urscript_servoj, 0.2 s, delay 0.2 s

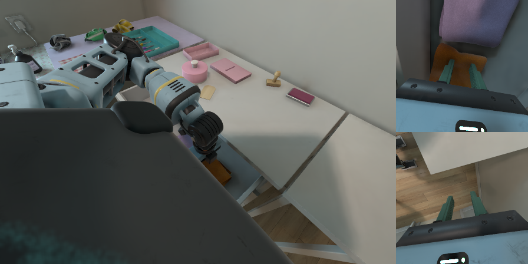R joints 148 61 -107 116 95 -83 -36, 496 -301 946, 19 0 -98, 98 -2 19, 40. L joints 111 55 -109 134 -115 76 -6, 347 219 719, 1 1 -100, 100 0 1, 36. Torso joints 336. Base. Head 50 54. Camera 184 56 1227, 38 45 -81, 77 -64 0
servoj([2.5869, 1.0649, -1.8708, 2.0175, 1.6633, -1.4540, -0.6275]) # right
rq_move(163) # right
servoj([1.9374, 0.9523, -1.8981, 2.3396, -2.0045, 1.3185, -0.1108]) # left
rq_move(171) # left
set_torso([0.336])
set_base([0.000, 0.000, 0.0000])
set_head([0.8712, 0.9429])

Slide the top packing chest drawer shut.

servoj([2.0330, 1.0308, -1.8141, 2.4234, -1.8643, 1.3956, -0.1234]) # left
